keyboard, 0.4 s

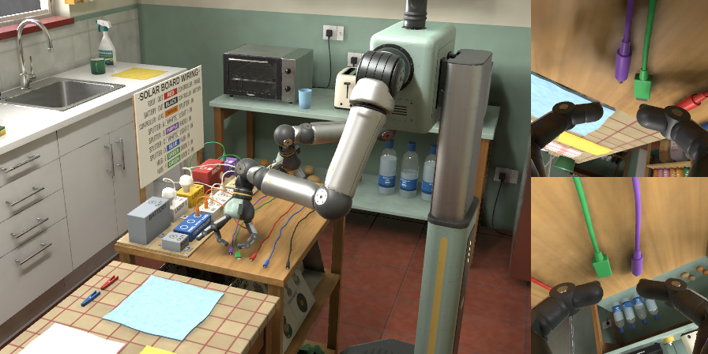R 104 910 2235, 14 88 45, -74 -21 64, 27, tips 0 -23 129, 23 103 129, 0 22 131, -23 103 129. L -93 915 1702, -18 88 -44, 98 20 -1, 27, tips 0 23 129, 23 -103 129, 0 -21 131, -23 -103 129. Base. Camera 947, 0 37 93, 100 -1 0

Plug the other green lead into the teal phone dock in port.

L> d1 x1
